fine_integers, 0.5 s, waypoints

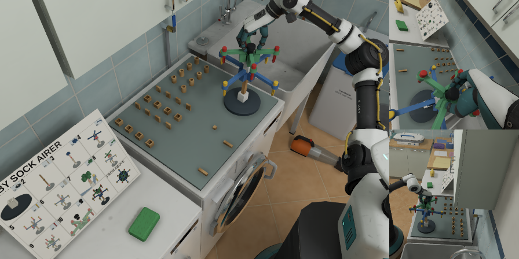R 383 -615 1160, -1 0 -100, 98 19 -1, 38, tips 15 20 124, 24 73 125, 6 74 126, -9 41 58, -22 41 53. Base. Camera 463 367 1901, 8 -61 -79, -99 -13 0
38277,-61492,115981,-19977,-24114,58,3786,1460,2020,12444,2412,7251,12549,627,7361,12562,-940,4054,5799,-2176,4088,5266,0,0,0

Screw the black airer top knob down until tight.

38659,-61537,116160,-13888,-28183,61,4175,1483,1852,12443,2412,7551,12549,627,7561,12562,-1033,3989,6502,-2059,3853,5827,1,-5,0
